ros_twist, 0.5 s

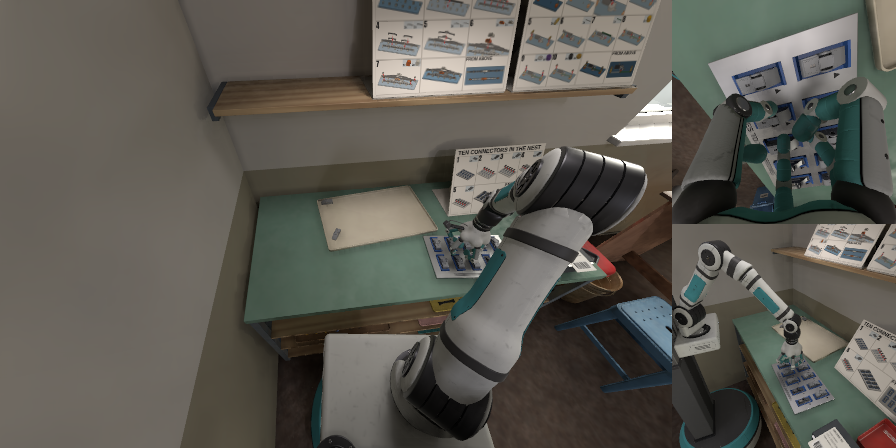R 502 -284 69, -1 7 -100, 37 -93 -6, 37, tips 0 -27 147, 25 -8 108, 15 22 147, -15 21 147, -25 -9 108. Base. Camera 19 186 794, 64 1 -77, 1 -100 0

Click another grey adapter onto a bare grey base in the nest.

twist: {linear: {x: 0.059, y: 0.247, z: 0.001}, angular: {x: -0.02, y: -0.07, z: 1.37}}
gripper: {position: 0.037}
thumb: {thumb_x: 0.000, thumb_y: 0.000, thumb_z: 0.000}
index: {index_x: 0.000, index_y: 0.000, index_z: 0.000}
middle: {middle_x: 0.000, middle_y: 0.000, middle_z: 0.000}
ring: {ring_x: 0.000, ring_y: 0.002, ring_z: -0.002}
little: {little_x: 0.000, little_y: 0.000, little_z: 0.000}
cmd_vel: {linear: {x: 0.000, y: 0.000}, angular: {z: 0.000}}
